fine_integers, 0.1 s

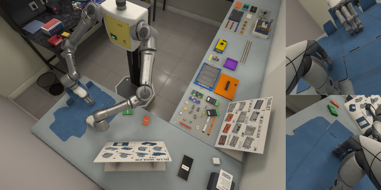R 563 -52 16, 2 4 -100, 4 100 4, 104, tips 9 -12 132, 25 111 135, 7 112 136, -11 113 131. L 683 133 10, 3 -20 -98, -13 97 -21, 26, tips 15 -21 122, 17 -80 123, 7 -47 80, -11 -44 71. Base. Camera 753 657 1092, -40 -28 -87, -57 82 0
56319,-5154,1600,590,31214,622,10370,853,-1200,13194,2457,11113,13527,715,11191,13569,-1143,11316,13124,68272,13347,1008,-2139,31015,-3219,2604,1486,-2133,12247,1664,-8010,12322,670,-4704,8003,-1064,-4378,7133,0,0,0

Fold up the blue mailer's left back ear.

56240,-5337,-196,544,31392,263,9220,945,-495,13405,2468,11326,13424,428,11543,13709,-1136,11363,13137,68406,12617,895,-2153,31026,-3214,2606,1498,-2109,12246,1627,-8022,12321,672,-4705,8014,-1062,-4378,7143,-2,5,0
